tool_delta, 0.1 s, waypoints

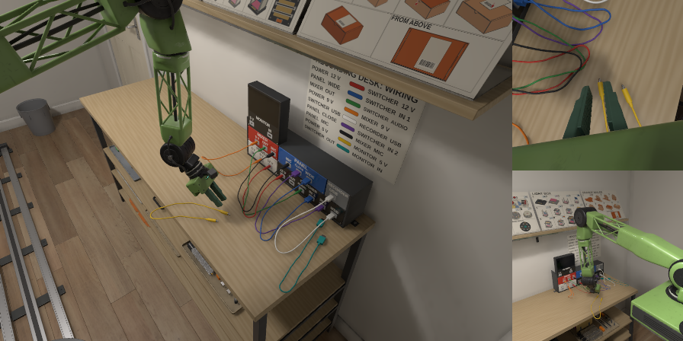R -109 806 775, 57 79 -22, -37 0 -93, 20. Base. Camera 1676, 1 65 76, 100 -1 0

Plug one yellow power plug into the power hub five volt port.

R490500517500500500500 B500500500
